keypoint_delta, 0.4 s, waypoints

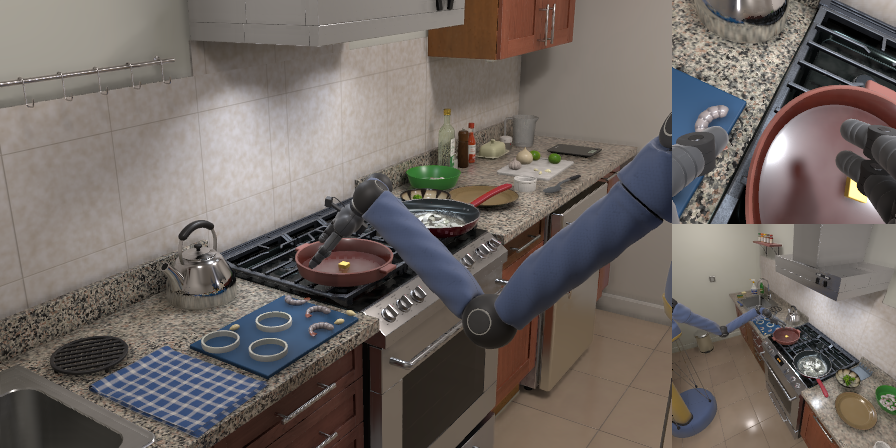R -58 735 1918, -57 76 30, 30 -15 94, 97, tips 0 -61 177, 15 59 178, -15 59 178. Base. Camera 1780, -1 32 95, 100 3 0

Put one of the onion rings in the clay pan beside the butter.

R423519365486485481479495494t500500500i500500500m500500500
